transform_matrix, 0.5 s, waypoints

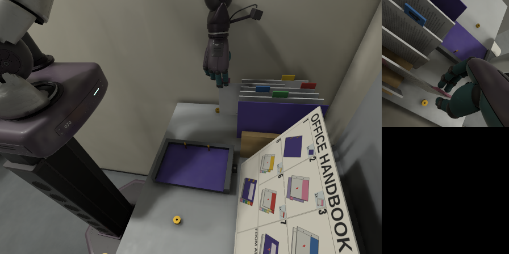R 459 314 185, 0 32 -95, 0 -95 -32, 15, tips 15 31 124, 24 62 125, 6 62 125, -10 41 59, -22 41 53. Base. Camera 535 -267 586, -25 64 -72, 97 22 -13
matrix: 1.000 -0.001 0.003 0.459 -0.002 -0.947 0.321 0.314 0.003 -0.321 -0.947 0.185; gripper: 0.015; thumb: 0.015 0.031 0.124; index: 0.024 0.062 0.125; middle: 0.006 0.062 0.125; ring: -0.010 0.041 0.059; little: -0.022 0.041 0.053
base: 0.000 0.000 0.000

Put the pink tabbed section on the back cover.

matrix: 1.000 -0.002 0.000 0.482 -0.002 -0.950 0.313 0.314 0.000 -0.313 -0.950 0.171; gripper: 0.016; thumb: 0.015 0.030 0.124; ring: -0.010 0.040 0.065; little: -0.022 0.040 0.058
